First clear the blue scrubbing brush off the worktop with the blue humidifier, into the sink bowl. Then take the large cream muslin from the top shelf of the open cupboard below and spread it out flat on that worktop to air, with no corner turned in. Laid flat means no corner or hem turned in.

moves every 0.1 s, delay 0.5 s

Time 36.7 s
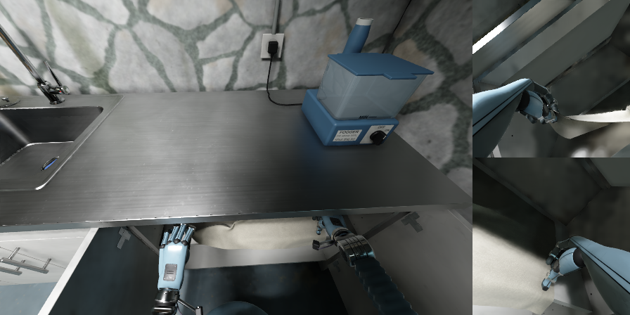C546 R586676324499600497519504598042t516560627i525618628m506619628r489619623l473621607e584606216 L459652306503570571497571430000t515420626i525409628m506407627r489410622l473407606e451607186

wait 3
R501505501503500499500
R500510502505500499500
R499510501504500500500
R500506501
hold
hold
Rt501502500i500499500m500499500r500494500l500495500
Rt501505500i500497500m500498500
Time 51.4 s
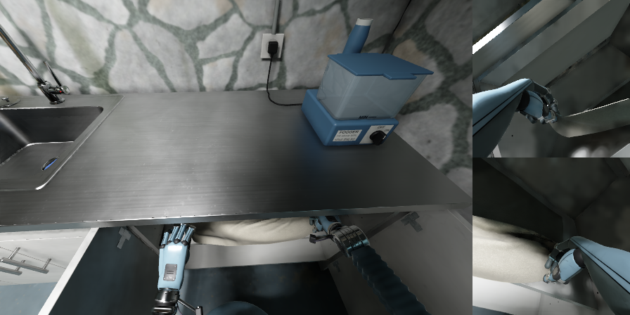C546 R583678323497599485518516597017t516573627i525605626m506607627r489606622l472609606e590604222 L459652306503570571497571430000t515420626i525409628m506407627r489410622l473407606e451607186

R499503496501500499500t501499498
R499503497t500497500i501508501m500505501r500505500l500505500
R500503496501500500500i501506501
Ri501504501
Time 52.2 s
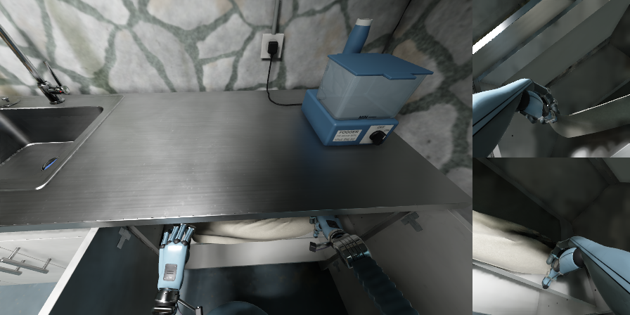C546 R583678321499600491518509598042t516562627i524620627m507621627r489617622l472619606e588605217 L459652306503570571497571430000t515420626i525409628m506407627r489410622l473407606e451607186

Rt500496500i500503501m499501500r500504500l500504500
R499504496501500500500
R499504494504500499500
R499505494508500498500m500501500
R499507495512500498500i501500500m501500500
R500508494515500497500i500499500
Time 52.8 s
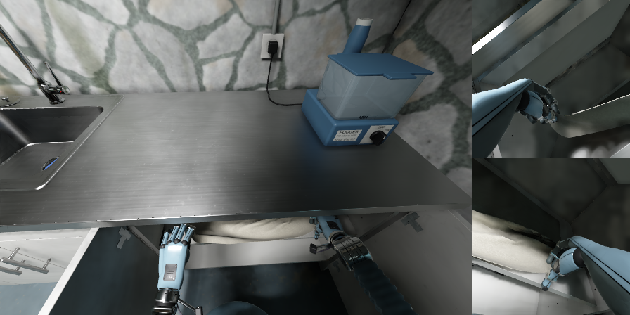C546 R583678320498600492518508598045t516560628i525622627m507621628r489619622l472622606e587605216 L459652306503570571497571430000t515420626i525409628m506407627r489410622l473407606e451607186

R500508494517500496500i500498500
R500509493518500496500m500499500
R499509493519500496500i500498500
R499510492519501497500i500498500
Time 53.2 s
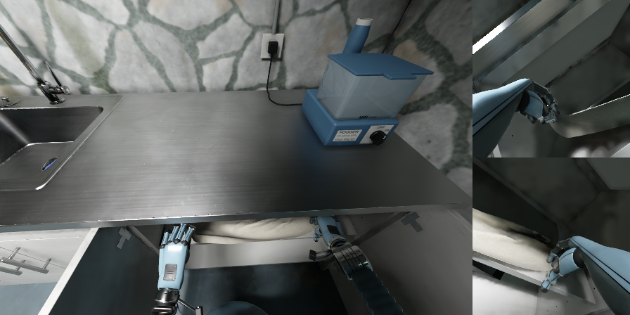C546 R583679319500600502518498598051t516556628i525625628m506623627r489623622l472626607e583606212 L459652306503570571497571430000t515420626i525409628m506407627r489410622l473407606e451607186

R499510492519501497500
R499510492518500496500
R499509492518500496500
R500509492516500497500i500498500m499498501
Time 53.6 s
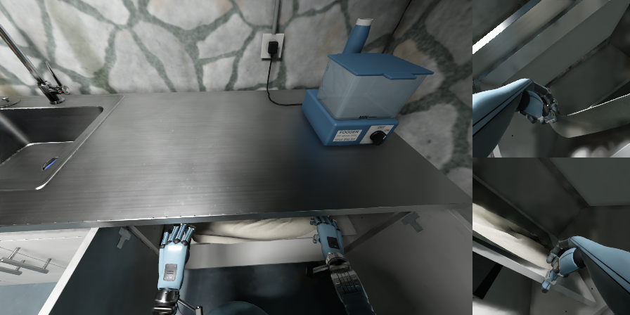C546 R583681318505596528517471594051t516556628i525624628m507623627r489623622l472626607e568610206 L459652306503570571497571430000t515420626i525409628m506407627r489410622l473407606e451607186

R500508493515500498500
R500506495511500498500m499497501
Ri499498500
Rm500497500
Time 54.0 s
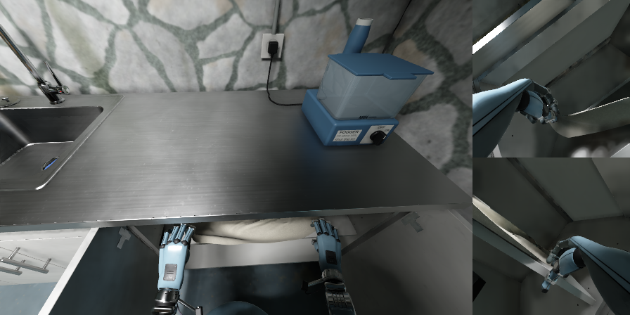C546 R583684316510583554515445582051t516556628i525623627m507624627r489623622l472626607e554614212 L459652306503570571497571430000t515420626i525409628m506407627r489410622l473407606e451607186

hold
Rm501497500
Ri500499500
Rt500501500i500498500m500498500r500499500l500499500
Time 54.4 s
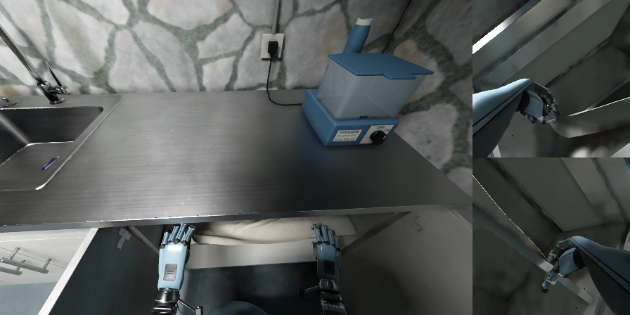C546 R583685315513570570513429569050t516556628i525622627m506623628r489623622l472626607e557616228 L459652306503570571497571430000t515420626i525409628m506407627r489410622l473407606e450607186

R498502498500500500500i500499500m500499500r500494500l500494500
R499501496501500500500t501503500i500498500m500498499
R500500496503500500500t500505500i500495500m500495500
R499500496503500500500m500495500r500498500l500498500
R499500498503500499500t500504499i500495500m500495500r500497500l501497500
R500499497503500499500t500503499i500495500m500495500r500496500l501496500
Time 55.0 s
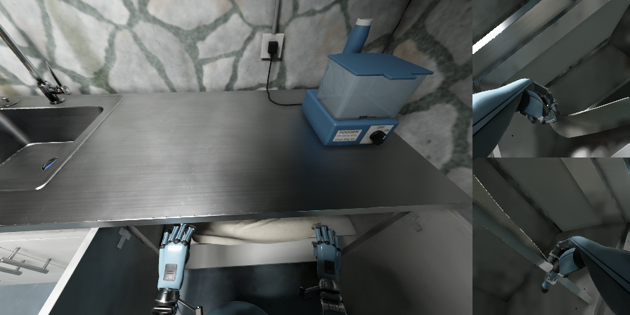C546 R584685315513570570513429569050t516556628i524622627m507623628r489623622l472625606e558616229 L459652306503570571497571430000t515420626i525409628m506407627r489410622l473407606e451607186

R500499498502500500500t500504499i500495500m500495500r500496500l500496500
R499499498501500500500t500505499i500495500m500495500r500496500l500496500
R499499498501500500500t500505500i500495500m500495500r500496500l500496500e503499508
R499499498501500500500t500505502i500495500m500494500r500496500l500496500
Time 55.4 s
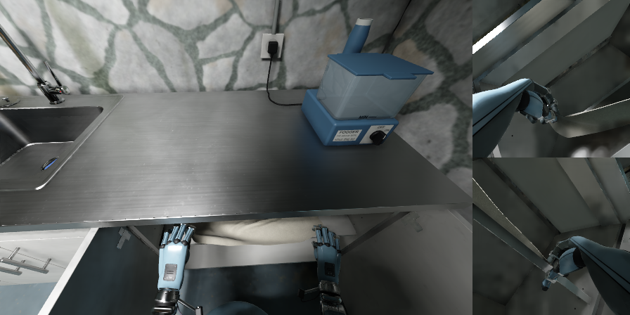C546 R584685314513568572513427567043t516560628i525619627m507620627r489617622l472620606e559616233 L459652306503570571497571430000t515420626i525409628m506407627r489410622l473407606e451607186

R499498499501500500500t500505500i500495500m500495500r500495500l500495500
R499498498501500500500t500505499i500495500m500494500r500495500l500495500
R499498498501500500500i500495500m500495500r500495500l500495500
Ri500495500m500495500
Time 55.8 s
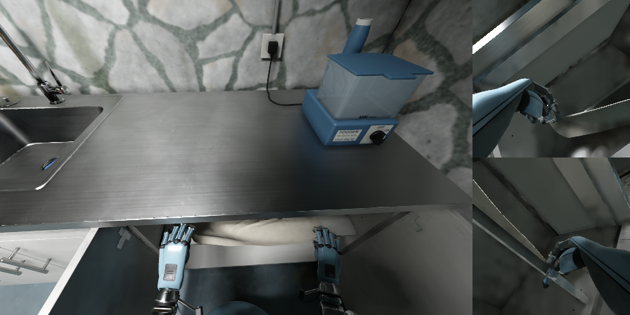C546 R584684313514565574512424564033t516565627i525614627m507616627r489612622l472615606e562615240 L459652306503570571497571430000t515420626i525409628m506407627r489410622l473407606e451607186

R498499498i500495500m500494500
R499497498i500495500
R500496498t500497501i500499499m500499499r500498500l500498500
R501495499t500502498i499495499m500495499r500493500l500494500e492502487
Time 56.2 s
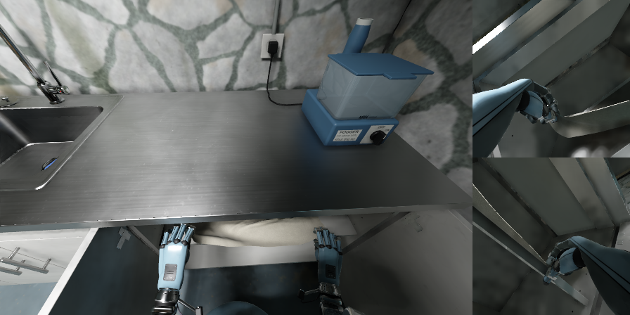C546 R584683313515564575512423563022t516572627i525609628m507611628r489606622l472609606e562615241 L459652306503570571497571430000t515420626i525409628m506407627r489410622l473407606e451607186

R501496500501500500500t500504498i499495499e494501495
Rt500502499i500499500m500498500r500502500l500503500e498501497
R500499499t500499501
hold
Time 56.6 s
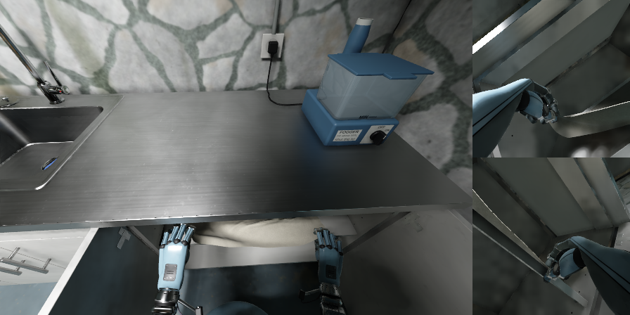C546 R584682313515564576512423562014t516575627i525605628m507606628r489603622l472606606e561615235 L459652306503570571497571430000t515420626i525409628m506407627r489410622l473407606e451607186

hold
hold
hold
R500499503496500501500t500502500i500497500m500496500r500497500l500496500
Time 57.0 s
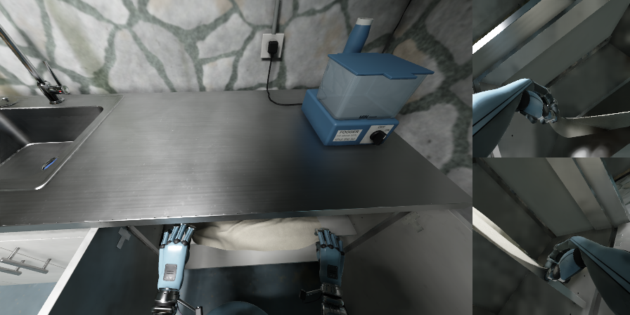C546 R585681313515563576512423562007t516577625i524600627m507602627r489598622l472601607e558616231 L459652306503570571497571430000t515420626i525409628m506407627r489410622l473407606e451607186

R500498505492500501500t500505499i500496500m500495500r500495500l500495500
R500495503493500501500t500501500i500496500m500495500l500495500
R500493502495500501500t500494501i500496500m500495500r500495500l500495500
R500493501497500501500i500496500m500495500r500495500l500494500
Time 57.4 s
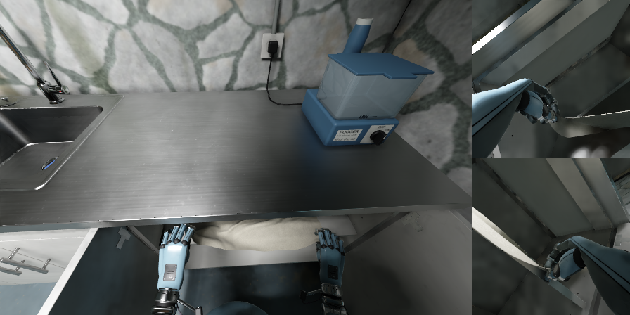C546 R585681312515563576512423562010t516576626i525602627m507602627r489603622l472606606e558616231 L459652306503570571497571430000t515420626i525409628m506407627r489410622l473407606e451607186

R500493499498500500500i500496501m500495500l500494500
Ri500496500m500495500r500496500l501495500
Ri500495500r500496500
Rt500507498i500503500m500503500r500498500l500500499
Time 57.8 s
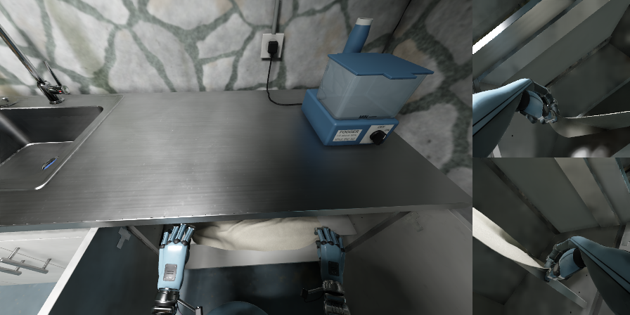C546 R585680313513570570513429569005t516576627i525598627m507597627r489598622l472601606e554616221 L459652306503570571497571430000t515420626i525409628m506407627r489410622l473407606e451607186

Rt501512496i499501499m499502499l500500499
Rt501516494i499497498m499499499
Rt501513495i499494498
Rt501509496
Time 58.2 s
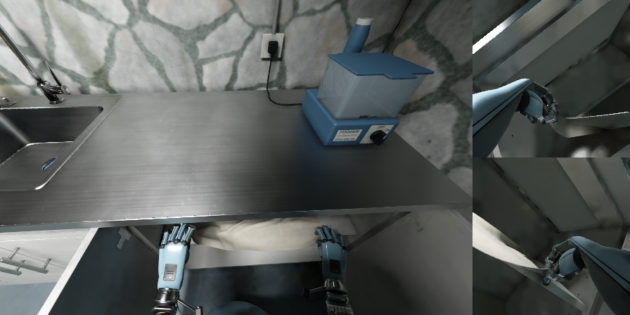C546 R585678313513573568513431571006t516570628i525593627m507591627r489592622l472594607e552615216 L459652306503570571497571430000t515420626i525409628m506407627r489410622l473407606e451607186

hold
R500499500499500500500m500497499
R501499499
R500500499
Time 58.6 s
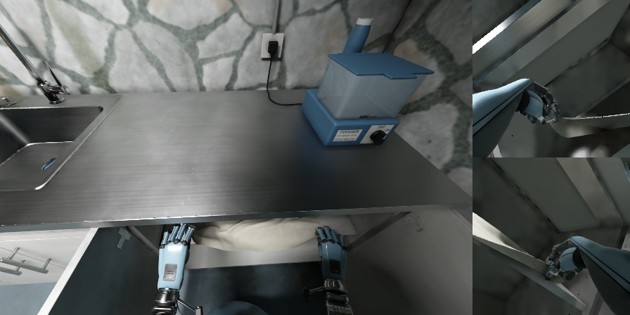C546 R585678313513572568513431571000t517580624i525593626m506592626r489591622l472594606e552615216 L459652306503570571497571430000t515420626i525409628m506407627r489410622l473407606e451607186

hold
hold
R500500500
hold
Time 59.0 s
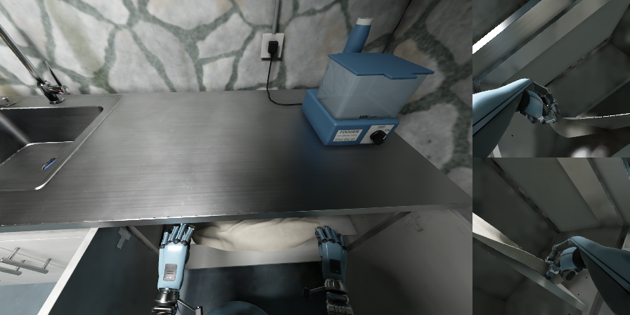C546 R585678313513573567513432572000t517581623i525593626m506593627r489591622l472594606e552615216 L459652306503570571497571430000t515420626i525409628m506407627r489410622l473407606e451607186

R500499500
R500496500e500497501 L500501500e500498502
R500493500e501493501 Le501496504
R500490500e503490500 Le501494505
R500489500e504489499 Le500493506
R500486500e504486499 Le500491507
R500484500501500500500e504484499 Le500490508
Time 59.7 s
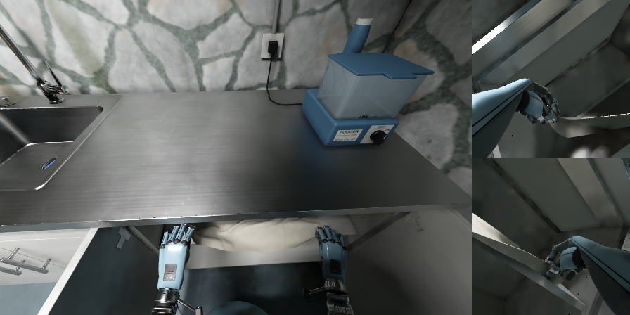C546 R585678313513573567513432572000t517581623i525593626m506592627r489591622l472593606e552615215 L459652306503570571497571430000t515420626i525409628m506407627r489410622l473407606e450607186

R500482500e504483499 Le500489510
R500481500e503481498 Le500488511
R500480500e503480497 Le500486512
R500479499e503480496 Le500486514
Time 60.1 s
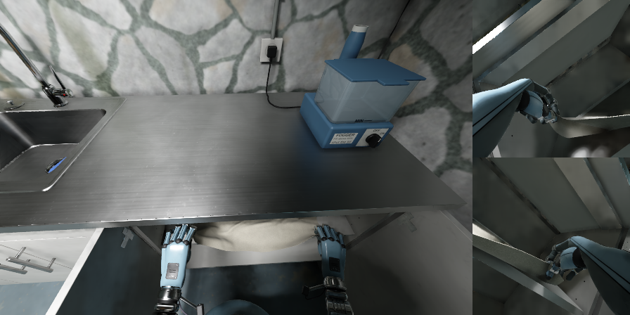C546 R585678315513573567514432572000t517581623i525593626m506593627r489591622l472593606e553616217 L459657307503570571497571430000t515420626i525409628m506407627r489410622l473407606e451609190

R500479500e502479497 Le501486515
R501479500e502479498 Le501485516
R500480500e502479498 Le500485517
R500481500e503480498 Le500485519
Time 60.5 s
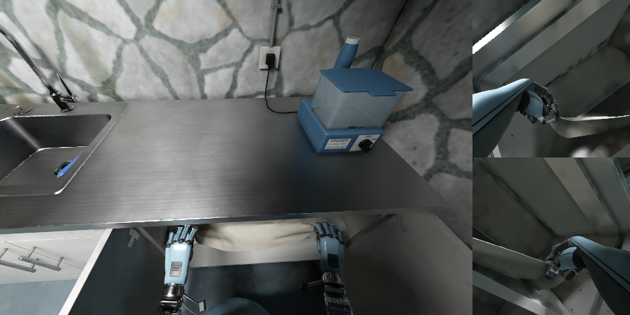C546 R585677318513572568514431571000t517581623i525593626m506593627r489591622l472593606e554617219 L458665310503570571497572430000t515420626i525409628m506407627r489410622l473407606e451612197

R500482500e503480499 Le500485520
R500483499e502481501 Le500484522
R500485500e502482501 Le500485523
R500488500e502486500 L500500500e500488520
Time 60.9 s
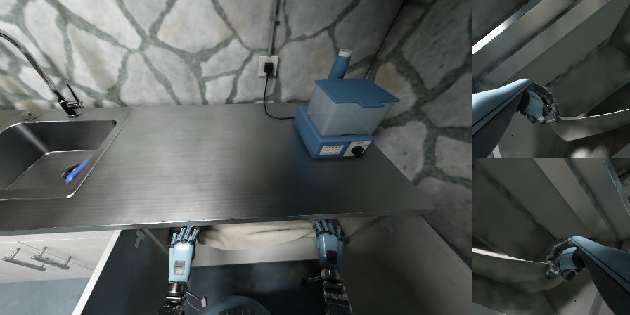C546 R585677321513572568514431571000t517581623i525593626m506592627r489591622l472593606e555617220 L458674313503570572497572430000t515420626i525409628m506407627r489410622l473407606e451615206

R500490500e502489499 L500499500e500490516
R500492500500500500500e502492498 Le500493512
R500495500e502495498
Re501498498
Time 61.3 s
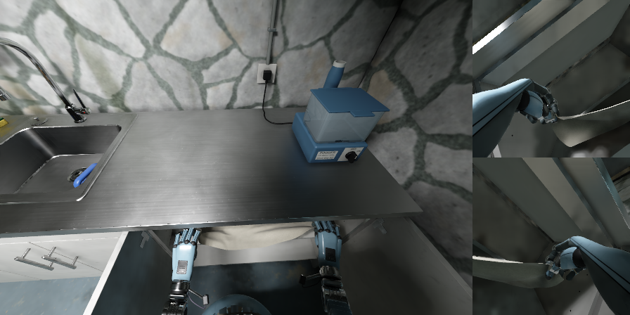C546 R585678323513572568514431571000t517581623i525593626m506593627r489591622l472593606e556617222 L458683315503570572497572430000t515420626i525409628m506407627r489410622l473407606e451617218

hold
hold
hold
hold
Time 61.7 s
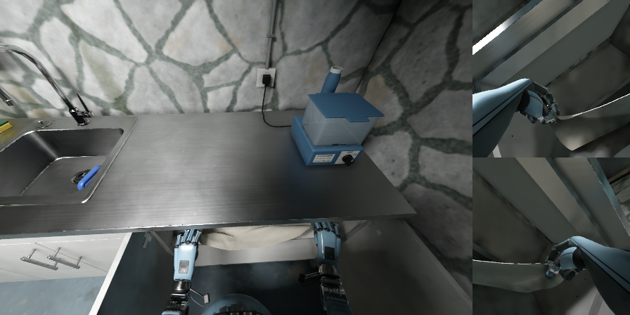C546 R584678324513572568514431571000t517581623i525593626m506593627r489591622l472593606e557616224 L458686316503570571497572430000t515420626i525409628m506407627r489410622l473407606e451617226

hold
R499493490499502500500 L496489491499498500500
R498486480499503500500 L492478482498496500500
R497482474500503500500 L490471476498496500500
R495479473500504501500 L490466474498495500500
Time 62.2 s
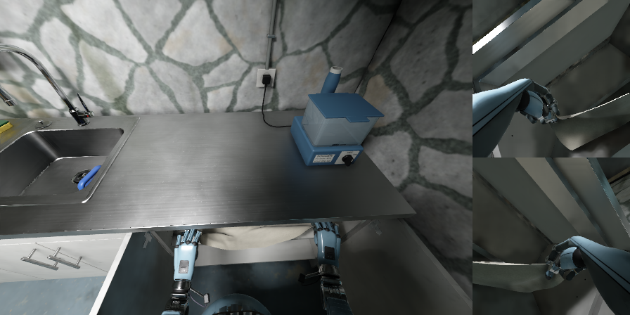C546 R584678324513573568514431571000t517581623i525593626m506593627r489591622l472593606e557616223 L458687316503570571497571430000t515420626i525409628m506407627r489410622l473407606e451617227

R495475470499505500500 L488460471499494500500
R493469467501504500500e486483456 L486457468500494500500
R491465468503502499500e494480457 L486456470502495500500
R489460473505501499500e496478461 L487454474505496500500
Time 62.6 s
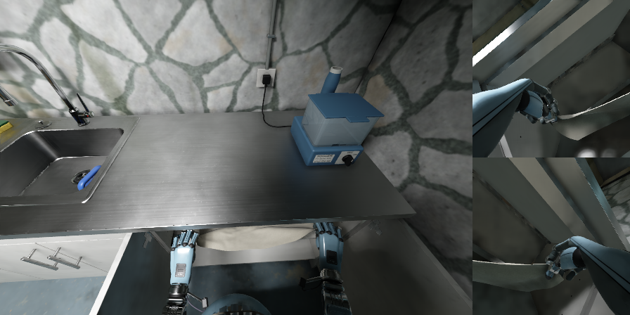C546 R584675318515573566516432572000t517581623i525593626m506593627r489591622l472593606e555615216 L456681311501572570499570428000t515420626i525409628m506407627r489410622l473407606e451616215

R488455478507500498500e497478466 L488452478508496501500
R489451484509499498500e496481473 L490451484510497501500
R492450490511499497500e499485479 L492449490512498501500e491485481
R494448496513499496500e509488484 L494447495514498502500e481488485
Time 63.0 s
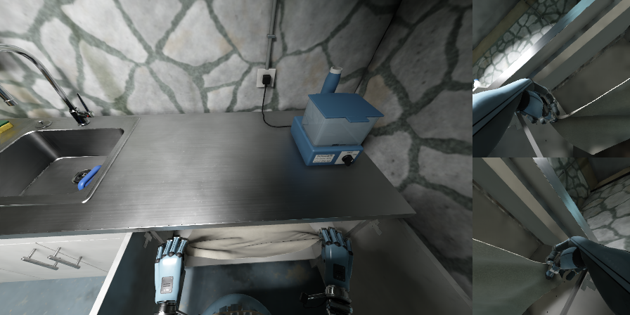C546 R581663305519574565520432571000t517581623i525593626m506592626r489591622l472593606e547609198 L450664298495574567505567426000t515420626i525409628m506407627r489410622l473407606e454607189

R495447499514499496500e518490487 L496448498514498502500e478491490
R496448501514499496500e523491491 L497448500515498502500e477494495
R497449502515499496500e527493495 L497448502516499502500e483497498
R498449504517498496500e531497501 L497449504517499503500e491501502
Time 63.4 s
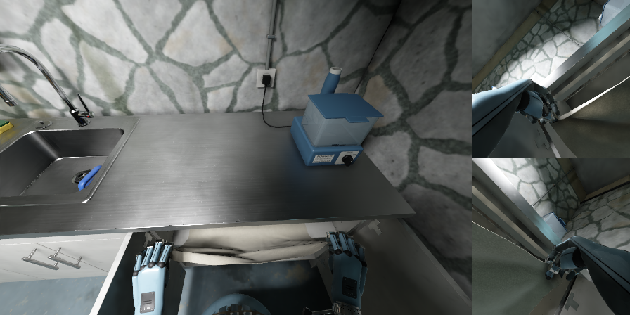C546 R577643296521566572519425563000t517581623i525593626m506593626r489591622l472593606e544600183 L445643290491566574508575434000t515420626i525409628m506407627r489410622l473407606e456597175

R499451506518498496500e528502507 L499450506518500503500
R500452508518499495500e519507512 L500451508519501503500
R499453509518499495500 L499453509520501502500
R499454509519499495500 L498454509519501502500
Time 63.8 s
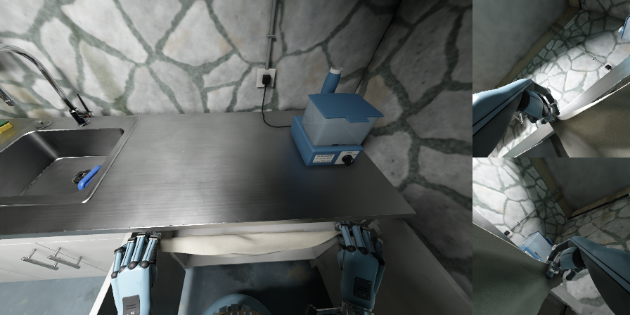C546 R575619296524549584513413548000t517581623i525593626m506593627r489591622l472593606e550595176 L443619289487549586507587451000t515419626i525409628m506407627r489410622l473407606e447592169

R500454509519499496500 L499454509519501503500
R500453509518499496500 L500453509519501503500
R500452509518499495500 L499452509519501502500
R500451509518499496500 L499451509518500502500
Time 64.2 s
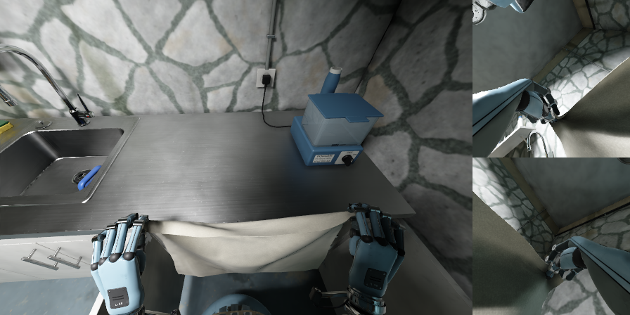C546 R574596299524525594506403524000t517581623i525593626m506593627r489591622l472593606e561595178 L443596292486524596503597476000t515419626i525409628m506407627r489410622l473407606e444594171

R500450509518500496500 L500450508518500503500
R500449508517500496500 L500449508517500503500
R500449508516499496500 L499449508517500502500
R500449507516499497500e514510541 L499449506516500502500
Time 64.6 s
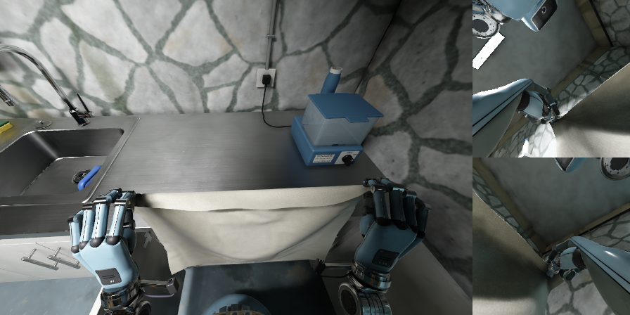C546 R574574303523496597499400496000t517581623i525593626m506593627r489591622l472593606e564601186 L443574297487496599500600504000t515419626i525409628m506407627r489410622l473407606e441601180

R500449506515500497500 L499449506515500502500
R496449505514499497500 L496449506514499502500
R491451506513497497500 L491451506513497501500
R479457505511494498500 L479457504511494501500
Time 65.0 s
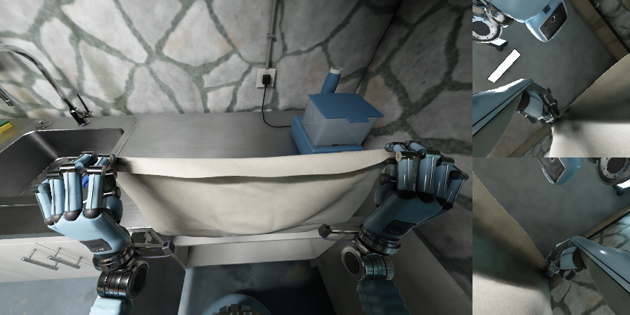C546 R574550306521470593493405470000t517582623i525593627m506593627r489591622l472593606e569607200 L442551300488470595496595530000t515419626i525409628m506407627r489410622l473407606e438608194

R467466503508491499500 L466466503508491501500
R455478501505488500500 L455479502505488500500
R449488500502486500500 L449490501502486500500
R448495500500486499500 L448495501499486499500
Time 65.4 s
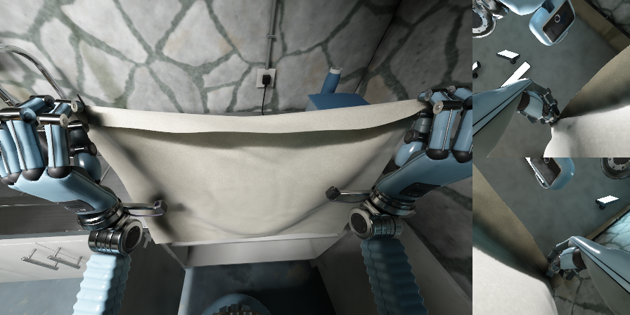C546 R573527309517449584490414450000t517582623i525593627m506593627r489591622l472593606e574611219 L441527303489449585493586551000t515419626i525409628m506407627r489410622l473407606e435614214

R448497500499486499500 L447497500498486499500
R448497500498485499500e486502516 L447498501499485499500
R450498500498485499500e486501516 L448499501499486499500e483493504
R468499500499490499500e491500511 L466500501499491499500e488495501
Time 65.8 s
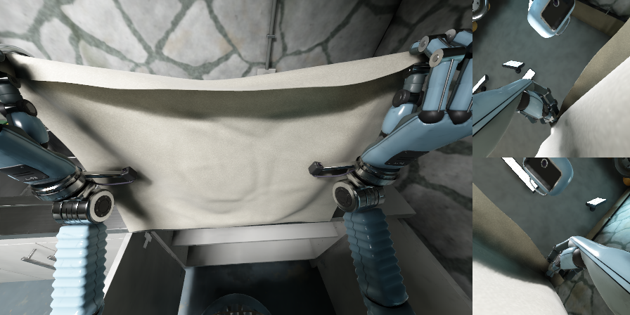C546 R557514310505440580497420440000t517582623i525593627m506593627r489591622l472593606e573612237 L425514304478440577483580558000t515419626i525409628m506407627r489410622l473407606e430614230

R488500500e498499504 L487501500e497499500
Re502499500 Le502501499
L501500500500499499500
hold
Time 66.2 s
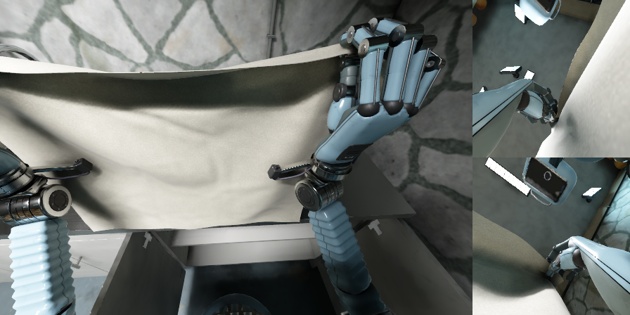C546 R533512310488441580510419442000t517582623i525593627m506593627r489591622l472593606e565614244 L402512304463440571472580553000t515419626i525409628m506407627r489410622l473407606e423611232

hold
hold
L501500500
R500500501
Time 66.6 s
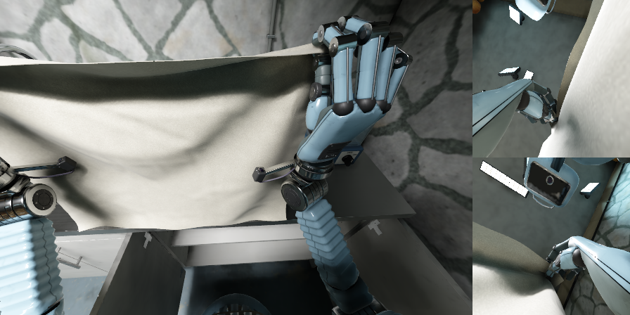C546 R527512310483442579513419443000t517582623i525593627m506593627r489591622l472593606e562614247 L395512304459441569469581550000t515419626i525409628m506407627r489410622l473407606e420610233

hold
hold
hold
hold
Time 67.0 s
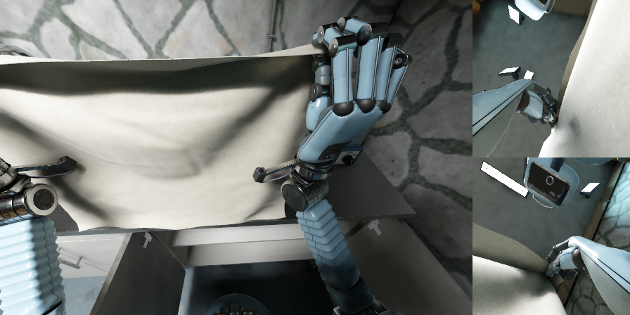C546 R527512310482442579512419443000t517582623i525593627m506593627r489591622l472593606e563614247 L395512304458441569470581550000t515419626i525409628m506407627r489410622l473407606e420610233

hold
hold
hold
hold
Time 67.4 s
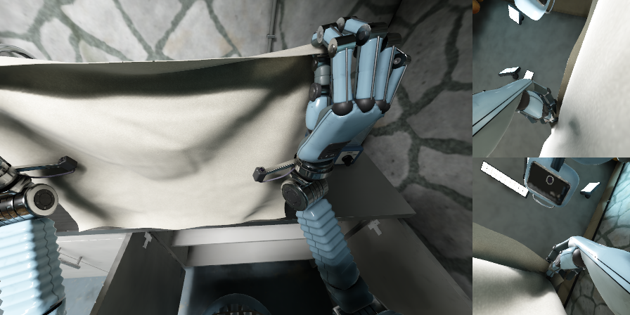C546 R527512311482442579512419443000t517582623i525593627m506593627r489591622l472593606e563614247 L395512304458441569470581550000t515419626i525409628m506407627r489410622l473407606e420610233

R500502502499500500500 L500502502499500499500
R500512514492501499500 L500511514493501496500
R499522527485501498500 L499522527487502493500
R499526533483501497500 L499527533484502492500
R499527534482501497500 L499527535483502491500
R499527534482502496500 L499527535483502491500
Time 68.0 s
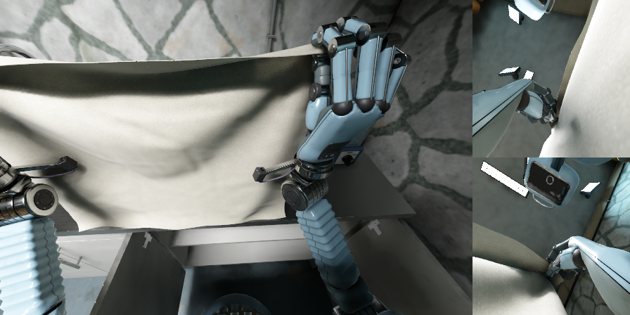C546 R527512311482442579512419443000t517582623i525593627m506593627r489591622l472593606e563614247 L395512304458441569470581550000t515419626i525409628m506407627r489410622l473407606e420610233

R498527534482501496500 L499527534484501492500
R498528535481501497500 L498527535484501492500
R498528536481502497500 L498528536483502491500
R498528536482501497500 L498528536483502491500
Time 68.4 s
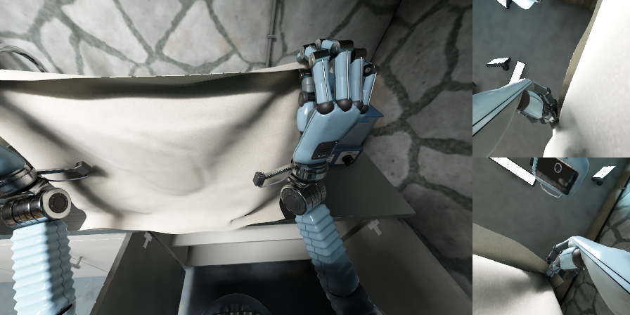C546 R527521321482457589509409459000t517582623i525593627m506593627r489591622l472593606e562615243 L395521314455457578478590537000t515419626i525409628m506407627r489410622l473407606e424612231

R498528536482501497500 L498528536483502491500
R498529537481501497500 L498529537484502492500
R498530538481501496500 L497530538484502492500
R498531539482501496500 L497530539483502492500
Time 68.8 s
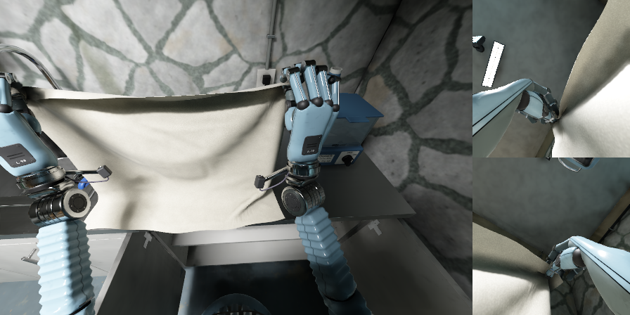C546 R526534337482484597504401485000t517582623i525593627m506593627r489591622l472593606e558616240 L394534330453484587491599514000t515419626i525409628m506407627r489410622l473407606e430614233

R498531540482502497500 L498531540483502492500
R497531540482502497500e478496521 L497532540483502492500
R497532540482501497500e487494524 L496533540484502492500
R498533541483501498500e494493527 L497533540484502493500
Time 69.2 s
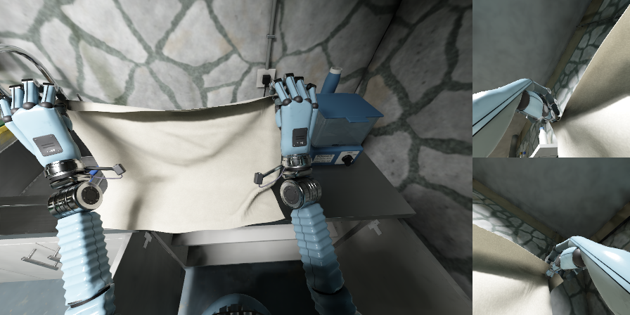C546 R525548353484512598499401512000t517582623i525593627m506593627r489591622l472593606e551616242 L393548347455512589504599489000t515419626i525409628m506407627r489410622l473407606e437614240

R498533541483501498500e499491529 L498533540484502493500
R498534541483501497500e503490531 L497534540484502493500
R499533541484501497500e502488532 L496533540485503494500
R498534541485501498500e498485533 L496534541485503494500
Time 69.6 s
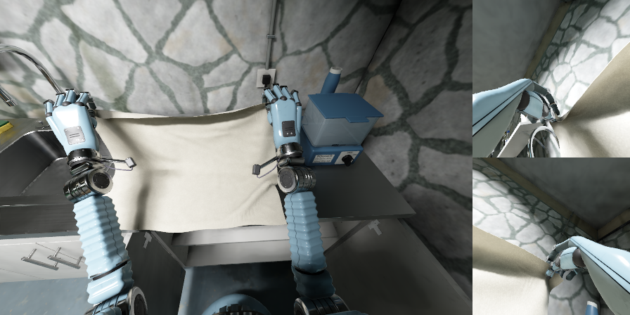C546 R524563371486539591495408539000t517582622i525593627m506593627r489591622l472593606e543615250 L393563364461539584515592464000t515419626i525409628m506407627r489410622l473407606e442613251

R497533541485501498500 L495534541485502494500
R498533541484501497500 L496534540485502494500
R498533540484501497500 L496533539486502494500
R498529535487501498500 L496529535488500495500
